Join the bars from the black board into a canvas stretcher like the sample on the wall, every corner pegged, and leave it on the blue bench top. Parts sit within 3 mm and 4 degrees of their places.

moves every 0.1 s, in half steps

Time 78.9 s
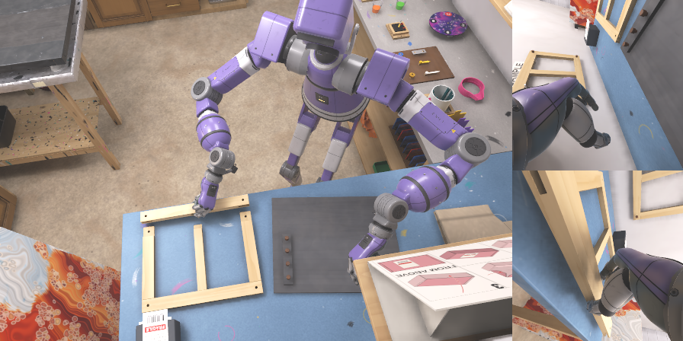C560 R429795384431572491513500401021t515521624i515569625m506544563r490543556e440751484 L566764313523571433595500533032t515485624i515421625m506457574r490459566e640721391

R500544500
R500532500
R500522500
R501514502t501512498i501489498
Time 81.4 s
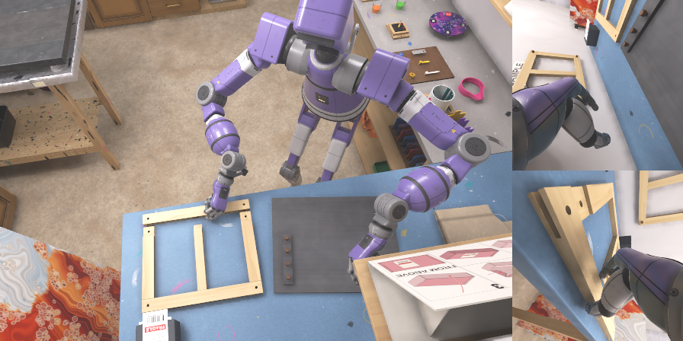C560 R438802385431572491513500401025t515519624i515574625m506544574r490540566e443756484 L566764313523571433595500533032t515485624i515421625m506457574r490459566e640721391

Rt500503500i500495500
Rt500499500i500495500
Rt500503499i500496499
Rt500510498i501491498m500500498r500500497
Rt501518496i502486496m500500497
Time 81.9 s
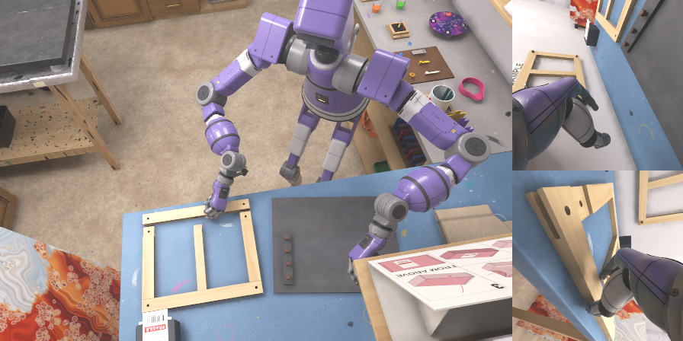C560 R438802385431572491513500401023t515520624i515571625m507544574r490540566e443756484 L566764313523571433595500533032t515485624i515421625m506457574r490459567e640721391

Rt501518497i502485497m500500497r500500497
Rt501518497i502484496m500500497r500500497
Rm500500497
Rm500500497r500500497
Rm500500497r500501497
hold
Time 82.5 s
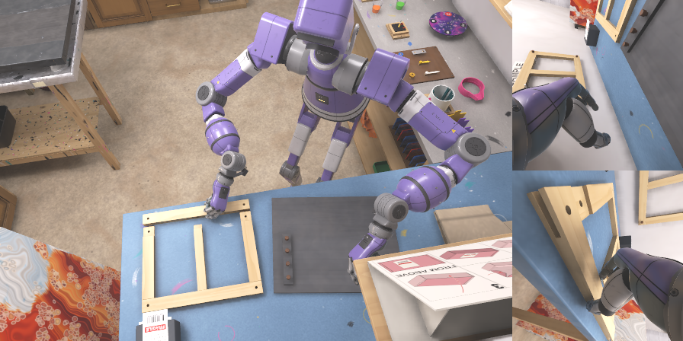C560 R438802385431572491513500401021t515521624i515571625m507544567r490541559e443756484 L566764313523571433595500533032t515485624i515421625m506457574r490459566e640721391

Rm500500497r500501497
R500502497500498500500
R502502493m500500497r500501498
R501502489
R503502485
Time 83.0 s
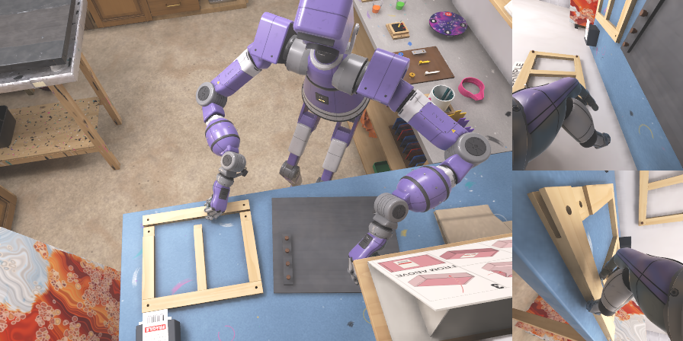C560 R438802384431572490514500401021t515521624i515571625m507544564r490542556e444756483 L566764313523571433595500533032t515485624i515421625m506457574r490459566e640721391

R504502482
R504502479
R502500480
R502500480
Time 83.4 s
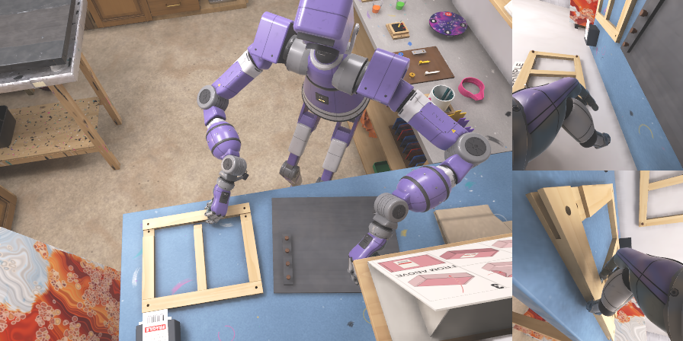C560 R439802380431572490514500401021t515521624i515571625m507544563r490542556e445756479 L566764313523571433595500533032t515485624i515421625m506457574r490459566e640721391

R502502480
R504502482
R502500483
R502500483
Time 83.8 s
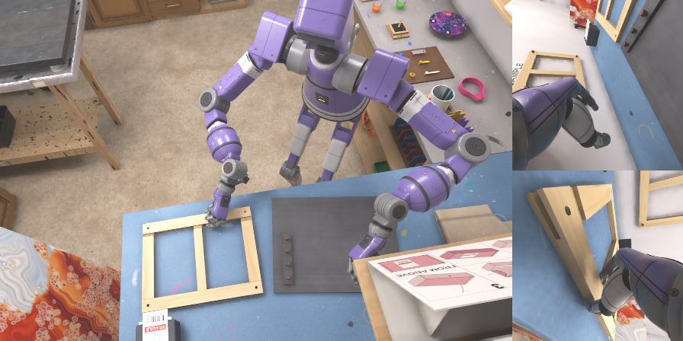C560 R439802377431572490514500401021t515521624i515571625m507544563r490542556e446757476 L566764313523571433595500533032t515485624i515421625m506457574r490459566e640721391

R502502483
R503502485
R502500486
R501500489
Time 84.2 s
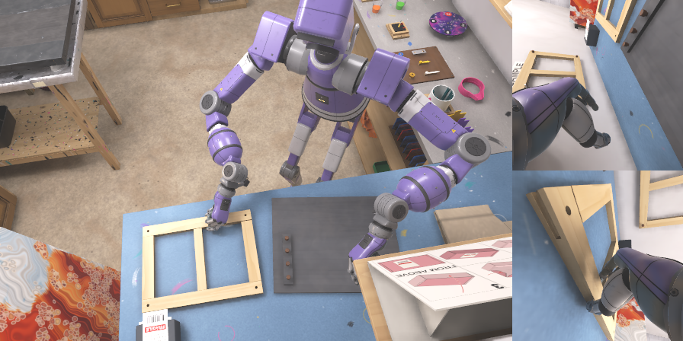C560 R440802373431572490514500401021t515521624i515570625m507544563r490542556e448757473 L566764313523571433595500533032t515485624i515421625m506457574r490459566e640721391

hold
R500502497
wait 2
Rt501509499i501492499
Rt500501500i500500501
Rt500499500i500501500
Rt500499500i500502500
Rt500499500i500502500
Rt500498500i500503500
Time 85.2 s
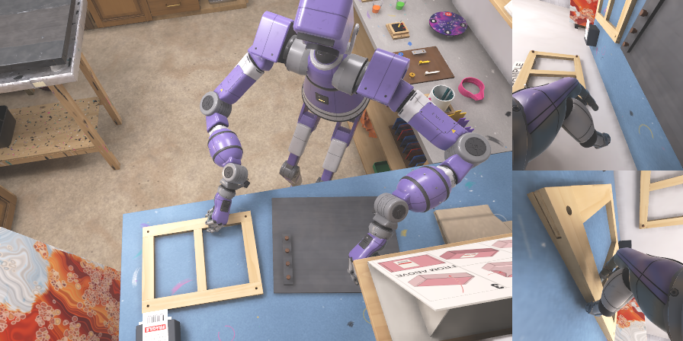C560 R440802373431572490514500401025t515518625i515573626m507544563r490542556e448757472 L566764313523571433595500533032t515485624i515421625m506457574r490459566e640721391

Rt500495500i500506500m500499504r500499504
Rm500500506r500498506
Rt500498500i500504500m500500506r500498506
Rm500500506r500499505
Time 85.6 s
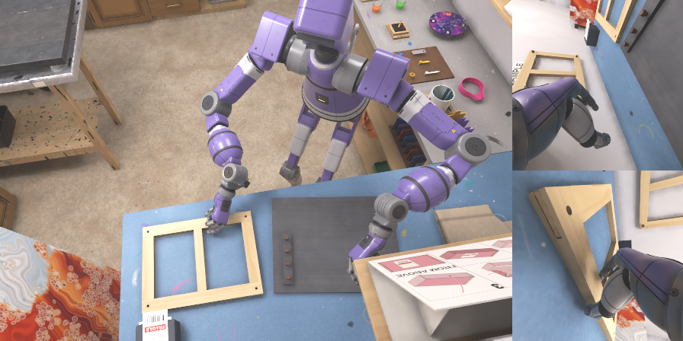C560 R440802372431572490514500401032t514514625i515578626m507544569r490540562e448757472 L566764313523571433595500533032t515485624i515421625m506457574r490459566e640721391

Rm500500505r500500504
hold
R500496500
R500488500
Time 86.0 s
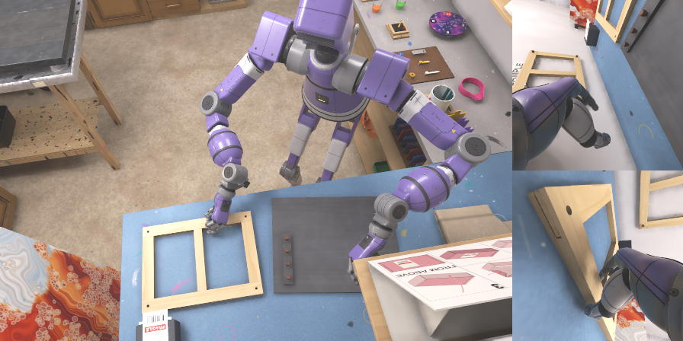C560 R440802373431572490514500401032t514514625i515579626m507544574r490540566e448757472 L566764313523571433595500533032t515485624i515421625m506457574r490459566e640721391

R500476500
R500466500
R500450500m500500501
R499432498
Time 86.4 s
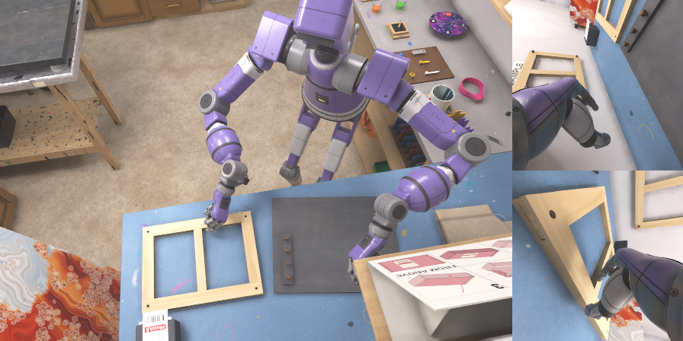C560 R440795373431572490514500401032t514514625i515579626m507544574r490540566e446755472 L566764313523571433595500533032t515485624i515421625m506457574r490459566e640721391

R498414501e475464494 L489500506500502500500t500494500i500505500
R494400505e471456495 L469500516500506500500t500488500i500511500
R482398516e468454507 L445504530501510502500t500488500i500512500
R464410535 L425508541503512500500t501496499i501504499r500500499
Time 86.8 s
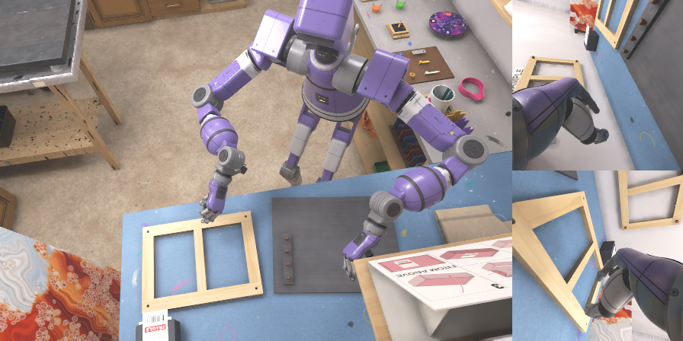C560 R438775374431572490514499401032t514514625i515579626m507544574r490540566e440746472 L560765316520571432596500529017t515476624i515430625m506457574r490459566e638723389

R445432553501498502500 L414514549503514500500t500501500i500501500
R430456570 L408520551503516500500t500500499i500501500
R422478576 L411526549503516500500t500493499i500508499m500500499r500500499
R422490579 L413530548503516500500t500499500i500501500m500500501r500500501
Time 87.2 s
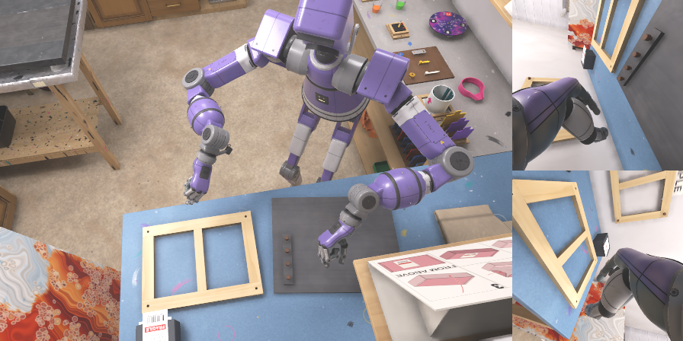C560 R425765387431571489515500401032t514514625i515579626m507544574r490540566e433739487 L541769326513572432598500518014t515474624i515433625m506457574r490459565e630731385

R420496580 L413536548503516500500t500499500i500501500m500500501
R421498577 L417542547503516500500t501494499i501506499m500500499r500500499e448538485
R421500577500500500500 L419546546501516502500t500500501i500501500m500499500r500501500e447538488
R422500579 L420548544501516502500t500494499i500506499m500500498r500500498
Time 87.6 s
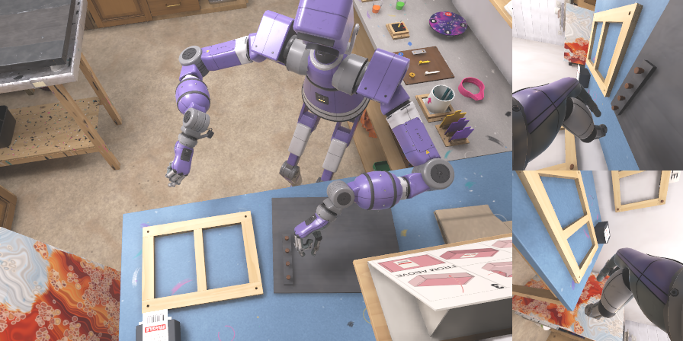C560 R409764404431571489515500401032t514514625i515579626m507544574r490540566e430731507 L523777336505573432600500507007t516469623i516438624m507457573r490460565e618739381

R430500570 L430546540503516500500t499503501i499496501m500500501r500500501
R441498558 L443538531502512499500
R463502537 L465526520500508500500t500504501
R482500516 L486512508
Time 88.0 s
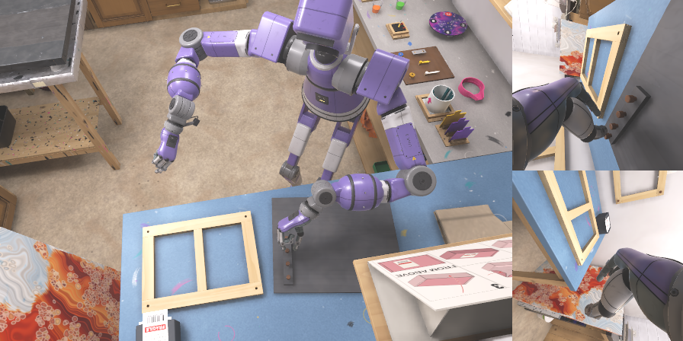C560 R397764417431571489515500401032t514514625i515579626m507544574r490540566e431723519 L511785343499574433600499498011t515472624i515435625m507457574r490460566e609746381

L498504501
R500500500500500503500
L500500500
R500502500500500500500
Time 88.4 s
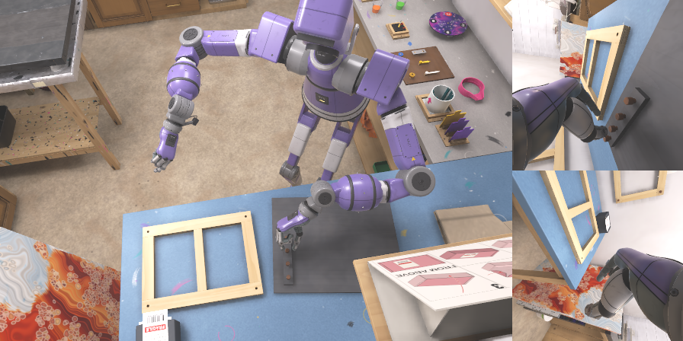C560 R396764417430570489516500401032t514514625i515579626m507544574r490540566e431723520 L511786344499574433600500498012t515472624i515434625m507457574r490460566e609746381

L498512501
L498534504
L498544504503500500500
L500540503
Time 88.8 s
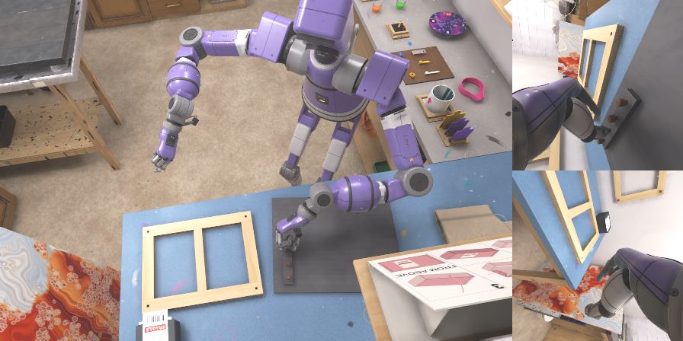C560 R396765417430571489515500401032t514514625i515579626m507544574r490540566e431723520 L510791344499575433600500498012t515472624i515434625m507457574r490460566e609749383

L500528500500500500500
L500520500
L500512500
hold
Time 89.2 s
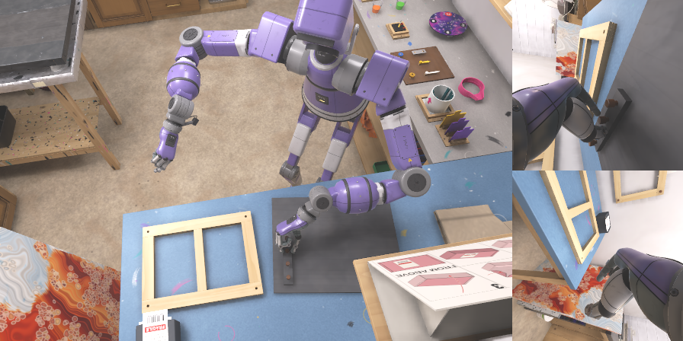C560 R396764417430571489515500401032t514514625i515579626m507544574r490540566e431723520 L510796344499575433600500498012t515472624i515434625m507457574r490460566e608751384

hold
hold
Lt500494500i500504500
hold
Li501505500
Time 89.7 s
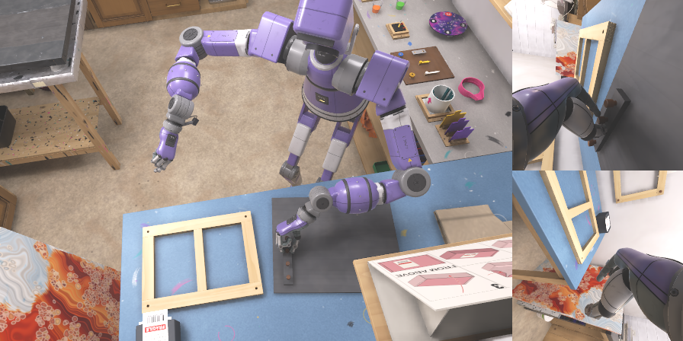C560 R396764417430571489515500401032t514514625i515579626m507544574r490540566e431723520 L510796344499575433600500498007t515468625i515437625m507457574r490460566e608751384

Lt500495500i501505500
Lt500496500i501505500
Lt500499500i500501500
Lt501494498i501506498m500500499r500500499
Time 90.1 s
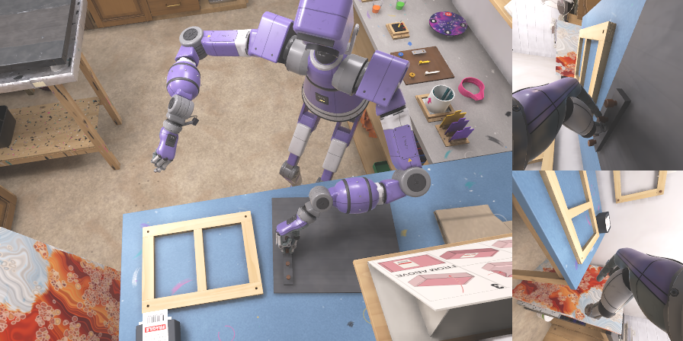C560 R396764417430571489515500401032t514514625i515579626m507544574r490540566e431723520 L510796344499575433600500498003t515466625i516440626m507457574r490460566e608751384

Lt501487495i502513495m500500497r500500497
Lt502483493i503517493
Lt501484494i502516494m500500497r500500497
R511498491500498500500t500506500i500494500 L500496500t501484494i502516494m500500497r500500497
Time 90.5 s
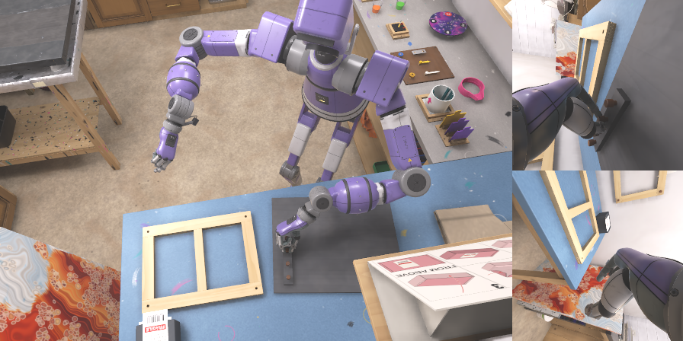C560 R396765417430571489515500401032t514514625i515579626m507544574r490540566e431723520 L510796344499575433600500498000t515464624i516441625m507456571r490460563e608751384

R526498475500494500500t500511500i500489500 L500488500m500500497
R547500456500488500500t500512500i500488500e495516468 L500478500m500500497r500500497
R563502438502484499500t501505499i501495499m500500499e494522454 L500470500
R573500428502482499500i500498500m499500500 L500454500m500500497r500499497
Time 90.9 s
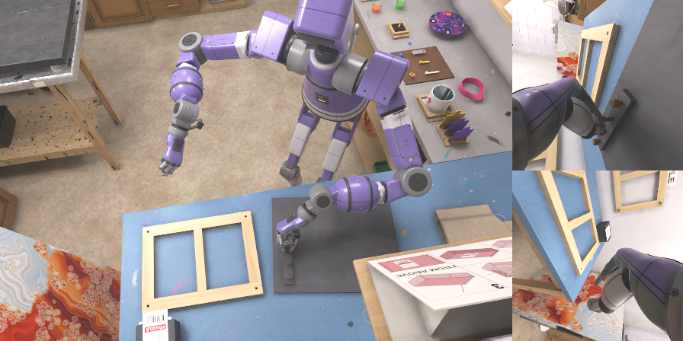C560 R405764408431571484523500403015t515525625i515567625m507544574r490540566e430726513 L510792344499574433600500498000t515464624i516441625m507456568r490460560e609749383

R577500427502480499500t500501500i500498500 L500436500
R579500429500480500500t500508499i500491499m500500499r500500499 L505418496500496500500t502484495m500500497r500499498
R579502429500480500500t500500501i500499500m501500500r500500501 L514404492500492500500
R580502427499480498500t500501500m500500501 L534410481500488500500m500499498r500499498e521454484
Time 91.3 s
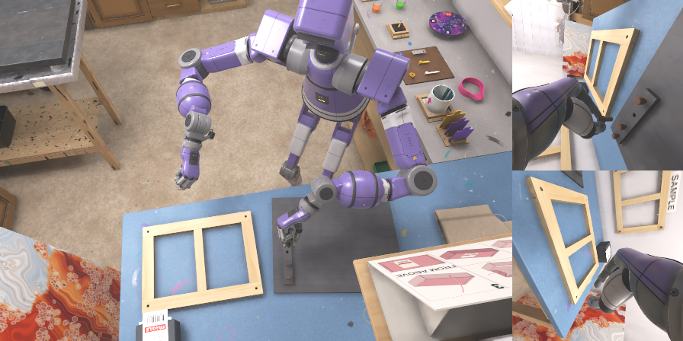C560 R421765393435571475536501407009t515529624i516562625m506543574r490540565e430733500 L512776344500574433600500500000t515464624i516441625m507456564r490458557e609743380

R581504429500480497500t500498500m500500501 L558430467500486500500e541452494
R585506434502480499500 L580456456500484500500e558456506
R586506438500482500500 L589476451500484500500
R587510442500482500500 L593488450500484500500
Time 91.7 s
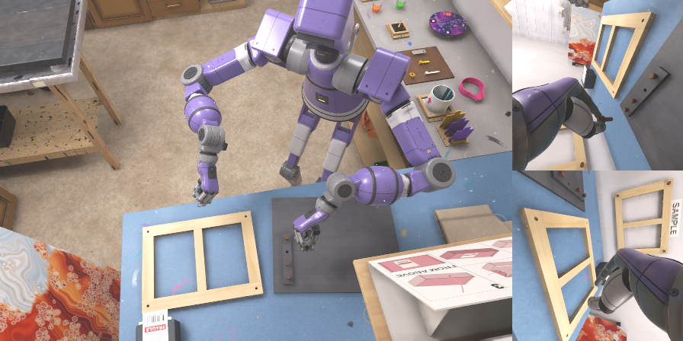C560 R438766378439572467549501413013t515527624i516566626m506544575r490540567e433738485 L526765335507574433599500511001t515464624i516441625m507455563r490458556e620734380

R591514447500480497500 L595494449500486500500
R594520455502480499500 L595498449502486499500
R595522462500480500500e526516449 L593500450502484499500
R597524468499480498500 L593500450500484500500
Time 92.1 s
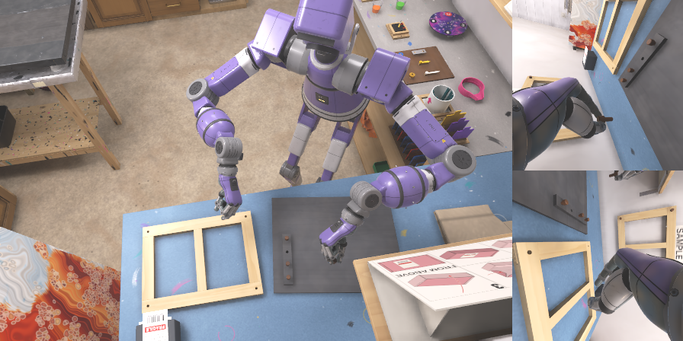C560 R458770368445573459560501420013t515527624i516566626m506544575r490540567e438743472 L546764325514575435598500521001t515464624i516441625m507455563r490458556e633727386

R599526471499480498500 L596500448500484500500
R600530475502482499500 L586500454500488500500
R601530477502482499500 L569500462500490500500
R598530479500480497500 L543500477500494500500
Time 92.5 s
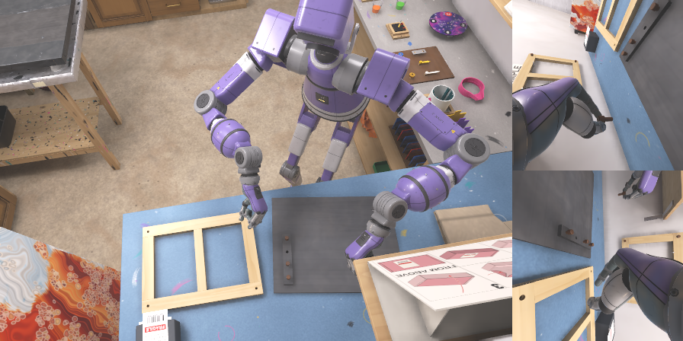C560 R479775361452573453571501429013t515527624i516566626m506544575r490540567e446748463 L564764315520575437595500531001t515464624i516441625m507455563r490458556e640721391

R598532482499480498500 L520500490
R598530482500480500500
R598532482502480499500 L500500500
R589528484500482497500e539512465
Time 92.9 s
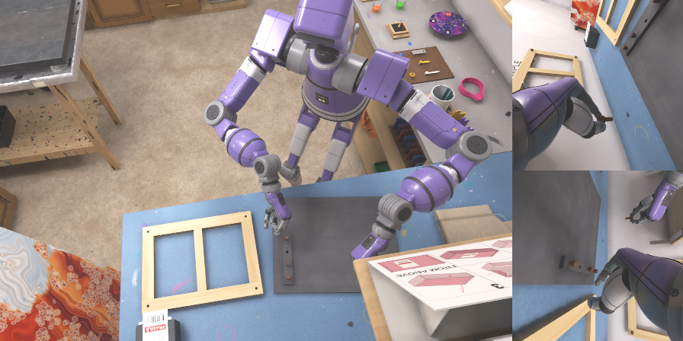C560 R500782357459574446580501440013t515527624i516566626m506544575r490540567e455752455 L567764314521575437595500532001t515464624i516441625m507455563r490458556e641720391

R574526488500486497500e533508471
R545514493500492500500
R520506497
hold
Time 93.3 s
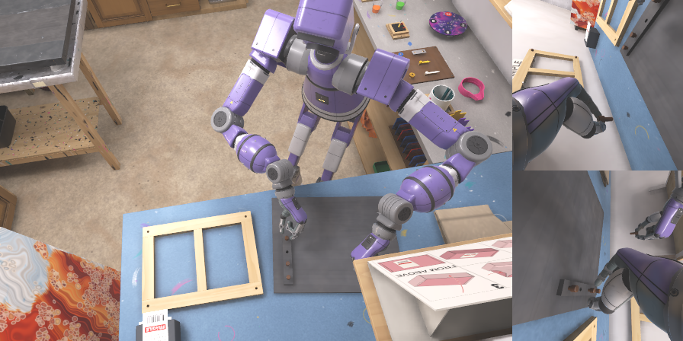C560 R511786355463574444584500446013t515527624i516566626m506544575r490540567e460753450 L567764313521575437595500532001t515464624i516441625m507455563r490458556e641720391

hold
hold
R500522503
R501542504
